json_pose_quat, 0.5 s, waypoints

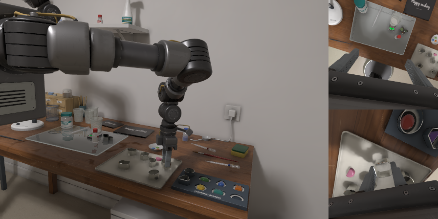R 529 -324 802, 0 0 -100, -69 -73 0, 35. L 425 201 1161, 25 7 -97, 28 -96 0, 110. Base. Camera -191 -743 1209, 83 51 -22, 54 -84 6
{"right": {"position": [0.529, -0.324, 0.802], "rotation": [0.001, -0.929, 0.371, 0.002], "gripper": 0.035}, "left": {"position": [0.425, 0.201, 1.161], "rotation": [0.019, -0.982, -0.140, -0.129], "gripper": 0.110}, "base": [0.000, 0.000, 0.000]}

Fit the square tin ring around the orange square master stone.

{"right": {"position": [0.550, -0.465, 0.839], "rotation": [0.002, -0.857, 0.515, 0.002], "gripper": 0.032}}
